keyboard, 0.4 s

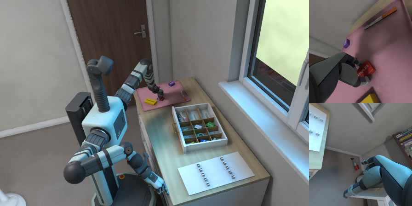R -72 1033 676, 1 100 0, 87 -1 -49, 61, tips 13 -11 103, 12 90 104, 5 37 62, -8 34 55. L -56 1268 1730, -1 100 0, -51 0 -86, 20, tips 13 -16 104, 13 -60 105, 5 -37 61, -8 -34 55. Base. Camera 2025, -5 60 79, 100 9 0

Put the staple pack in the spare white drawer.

R> x1 L> d1 r41 s1 x16 thumb 0 -2 0 index 0 2 0 middle 0 0 -3 ring 0 0 -2
